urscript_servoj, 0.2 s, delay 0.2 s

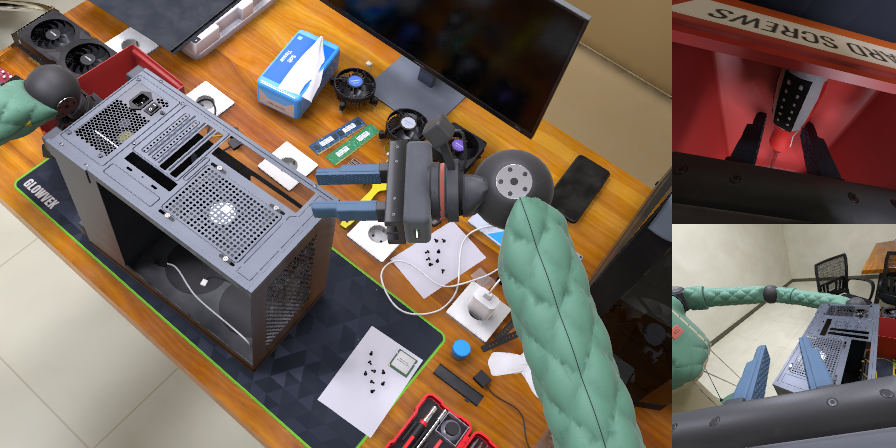R joints 119 97 -102 110 161 -73 113, 560 -516 469, 17 96 -24, 99 -17 0, 35. L joints 75 6 -84 57 -107 64 5, 998 -163 22, 26 -27 -93, 73 69 0, 40. Torso joints 600. Camera 109 -434 1139, 52 -12 -85, -8 -99 9
servoj([2.0845, 1.7004, -1.7783, 1.9224, 2.8121, -1.2723, 1.9781]) # right
rq_move(174) # right
servoj([1.3158, 0.1033, -1.4577, 0.9988, -1.8686, 1.1184, 0.0873]) # left
rq_move(161) # left
set_torso([0.600])

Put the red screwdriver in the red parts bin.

servoj([2.0848, 1.7012, -1.7779, 1.9233, 2.8119, -1.2724, 1.9783]) # right
servoj([1.3425, 0.1137, -1.4480, 1.0257, -1.8584, 1.1458, 0.1006]) # left
